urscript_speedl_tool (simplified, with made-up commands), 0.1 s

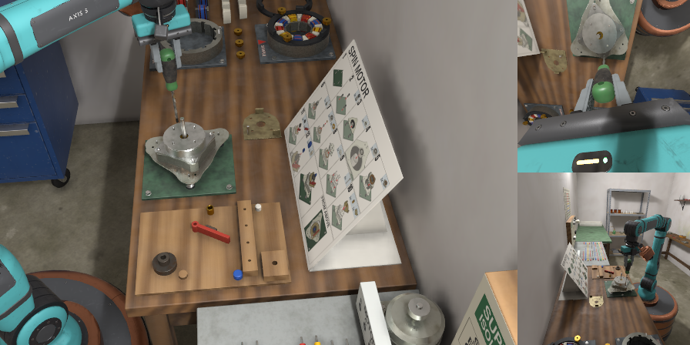R -207 752 1043, 1 100 1, -92 1 -38, 31. Camera 1801, -1 73 69, 100 1 0

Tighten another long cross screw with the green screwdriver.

speedl(in_tool([0.000, 0.005, 0.000, -0.01, 0.04, -2.02]), a=5)
rq_move(205)
